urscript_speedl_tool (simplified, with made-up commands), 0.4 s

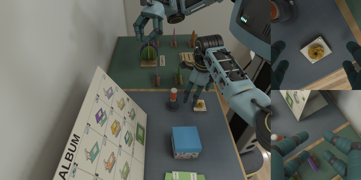R 10 340 615, -35 81 -46, -80 0 60, 21, tips 19 -19 131, 19 19 131, -19 19 131, -19 -19 131. L 207 533 488, 0 100 -1, 67 1 74, 95, tips 19 56 131, 19 -56 131, -19 -56 131, -19 56 131. Base. Camera 600, -6 71 70, 100 8 0

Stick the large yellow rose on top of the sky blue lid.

right: speedl(in_tool([0.000, 0.000, 0.000, 0.00, 0.00, 0.00]), a=5)
right: rq_move(205)
right: set_thumb([0.000, 0.000, 0.000])
right: set_index([0.000, 0.000, 0.000])
right: set_middle([0.000, 0.000, 0.000])
right: set_ring([0.000, 0.000, 0.000])
left: speedl(in_tool([0.000, -0.002, 0.001, 0.00, 0.00, 0.00]), a=5)
left: rq_move(19)
left: set_thumb([0.000, 0.013, 0.000])
left: set_index([0.000, -0.013, 0.000])
left: set_middle([0.000, -0.013, 0.000])
left: set_ring([0.000, 0.013, 0.000])
set_base([0.000, 0.000, 0.000])
